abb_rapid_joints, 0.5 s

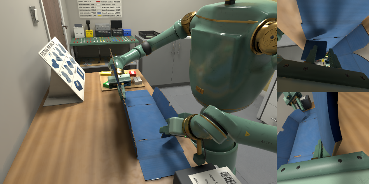R joints 58 39 -62 86 -83 59 -79, 534 -74 859, 7 87 -49, 99 -12 -7, 3. L joints 22 49 -17 110 116 -86 123, 448 216 863, 14 -73 -66, 93 -13 34, 35. Torso joints 279. Base. Camera 704 612 1258, -30 -83 -47, -94 34 1
T_ROB_R: MoveAbsJ [57.9,39.1,-62.0,85.7,-82.8,59.0,-79.0], vmax, fine, tool0;
T_ROB_R: g_MoveTo 2.7;
T_ROB_L: MoveAbsJ [22.3,49.5,-16.6,109.7,116.2,-86.4,122.9], vmax, fine, tool0;
T_ROB_L: g_MoveTo 35.3;
Set_torso [278.6];
Set_base [0.0,0.0,0.0];

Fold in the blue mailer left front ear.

T_ROB_R: MoveAbsJ [58.2,39.0,-62.4,85.4,-83.3,59.2,-79.2], vmax, fine, tool0;
T_ROB_R: g_MoveTo 0.0;
T_ROB_L: MoveAbsJ [24.1,43.2,-23.0,117.1,104.4,-83.8,133.4], vmax, fine, tool0;
T_ROB_L: g_MoveTo 35.2;
